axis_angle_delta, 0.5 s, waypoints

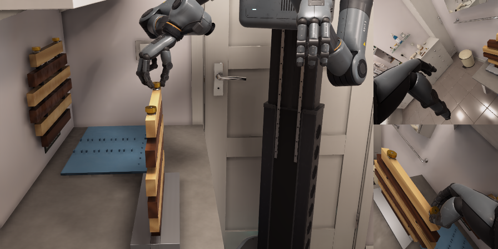R 509 -204 355, 0 1 -100, 83 -56 0, 18, tips 16 30 124, 25 64 124, 6 64 124, -13 41 59. L 509 216 464, 0 0 -100, -94 -33 0, 96, tips 17 13 122, 29 -106 123, 6 -107 125, -18 -107 121. Camera 1424 490 627, -79 -51 -33, -54 84 -2

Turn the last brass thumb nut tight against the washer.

right position: 0.0 0.0 0.0; rotation: -0.06 0.04 -1.00 10.3; gripper: 0.4; thumb: 0.3 1.4 -0.4; index: -0.1 -0.6 -0.2; middle: 0.0 -0.6 -0.3; ring: 0.0 0.1 -0.2
left position: -0.1 0.0 0.0
